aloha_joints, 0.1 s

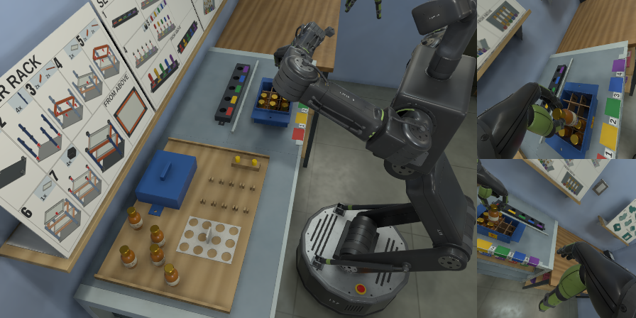R joints 47 99 -1 124 103 -93 34, 314 -374 1167, 0 0 -100, 100 0 0, 96, tips 15 -12 123, 21 106 124, 4 106 125, -13 107 122, -28 104 102. L joints 112 11 -101 97 78 -62 66, 476 -86 1026, -1 1 -100, -89 46 1, 18, tips 15 -29 124, 24 -62 125, 7 -64 125, -10 -42 57, -22 -42 52. Torso joints 389. Base. Camera 112 955 1778, 32 -58 -75, -88 -48 0
[1.959, 0.197, -1.769, 1.700, 1.358, -1.091, 1.151, 0.19, 0.015, -0.029, 0.124, 0.024, -0.062, 0.125, 0.007, -0.064, 0.125, -0.010, -0.042, 0.057, -0.022, -0.042, 0.052, 0.825, 1.733, -0.014, 2.170, 1.796, -1.617, 0.588, 1.00, 0.015, -0.012, 0.123, 0.021, 0.106, 0.124, 0.004, 0.106, 0.125, -0.013, 0.107, 0.122, -0.028, 0.104, 0.102, 0.389, 0.000, 0.000, 0.000]

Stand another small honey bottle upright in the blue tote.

[1.913, 0.103, -1.766, 1.607, 1.336, -1.061, 1.123, 0.04, 0.016, -0.037, 0.122, 0.023, -0.058, 0.124, 0.007, -0.060, 0.124, -0.010, -0.042, 0.057, -0.021, -0.041, 0.051, 0.813, 1.737, -0.001, 2.170, 1.799, -1.615, 0.590, 1.00, 0.015, -0.012, 0.123, 0.021, 0.106, 0.124, 0.004, 0.106, 0.125, -0.013, 0.107, 0.122, -0.028, 0.104, 0.102, 0.388, 0.000, 0.000, 0.000]
